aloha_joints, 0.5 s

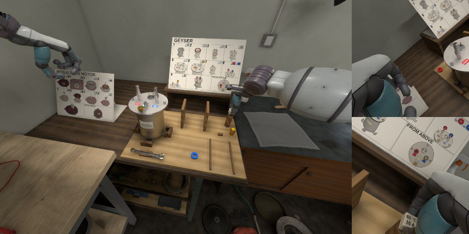R joints 118 45 -94 97 57 -63 61, 858 -178 145, 1 1 -100, 100 0 1, 11, tips 22 36 153, 24 81 154, 9 54 87. L joints 141 88 -90 110 91 -74 12, 631 510 371, 0 0 -100, -98 20 0, 11, tips 24 -36 134, 26 -80 136, 9 -54 93. Torso joints 414. Base. Head 11 40. Camera 228 16 576, 76 14 -64, 19 -98 0
[2.462, 1.528, -1.573, 1.915, 1.590, -1.289, 0.206, 0.09, 0.024, -0.036, 0.134, 0.026, -0.080, 0.136, 0.009, -0.054, 0.093, 2.061, 0.784, -1.649, 1.687, 0.990, -1.108, 1.066, 0.09, 0.022, 0.036, 0.153, 0.024, 0.081, 0.154, 0.009, 0.054, 0.087, 0.414, 0.000, 0.000, 0.000, 0.189, 0.694]

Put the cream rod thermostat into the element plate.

[2.460, 1.530, -1.575, 1.917, 1.589, -1.286, 0.206, 0.09, 0.024, -0.036, 0.134, 0.027, -0.080, 0.135, 0.009, -0.054, 0.092, 2.104, 0.786, -1.637, 1.692, 1.036, -1.142, 1.044, 0.00, 0.023, 0.047, 0.150, 0.025, 0.071, 0.152, 0.009, 0.054, 0.081, 0.416, 0.000, 0.000, 0.000, 0.188, 0.694]
